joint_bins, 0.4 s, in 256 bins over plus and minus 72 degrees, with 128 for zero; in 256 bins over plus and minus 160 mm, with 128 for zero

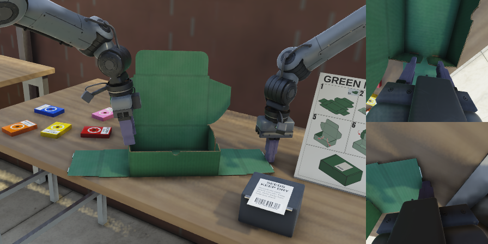R joints 33 39 -88 81 -42 -35 122, 318 -235 15, 2 -1 -100, -11 -99 1, 0. L joints 26 36 -62 86 -61 -35 15, 356 171 87, -3 -17 -98, -99 14 1, 53. Torso joints 670. Base. Camera -575 251 525, 90 -22 -39, -22 -98 5

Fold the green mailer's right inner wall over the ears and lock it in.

129 131 131 136 122 125 133 0 128 128 128 128 128 128 128 147 128 128 128 128
